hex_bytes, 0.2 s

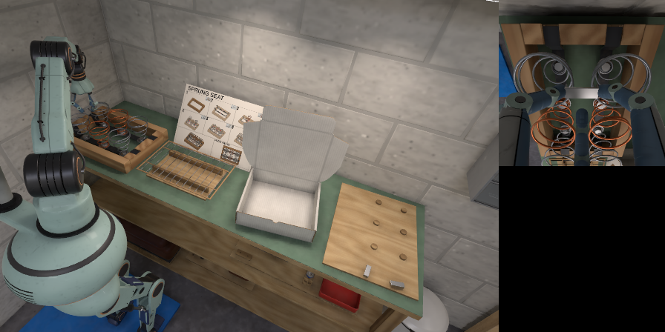R -693 779 1200, 0 100 0, 82 0 58, 39, tips 0 -32 147, 27 16 147, -17 10 143. Base. Camera 1715, 5 67 74, 100 -7 0

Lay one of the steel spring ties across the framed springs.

802800840800800800D41800800800800800800800800800800800800
